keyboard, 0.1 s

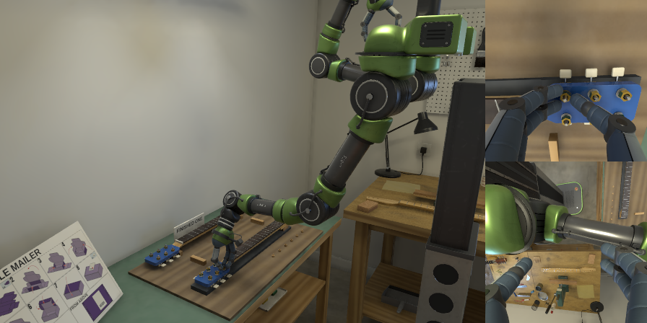R 504 -75 1457, 12 98 -13, -83 17 54, 90, tips 0 -54 146, 12 53 147, -12 53 147. L -65 742 1245, 1 100 2, -66 2 -75, 9, tips 0 14 145, 12 -13 146, -12 -12 146. Base. Camera 1672, 0 27 96, 100 -1 0

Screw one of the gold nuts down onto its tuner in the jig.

L> d1 q13 thumb 0 1 0
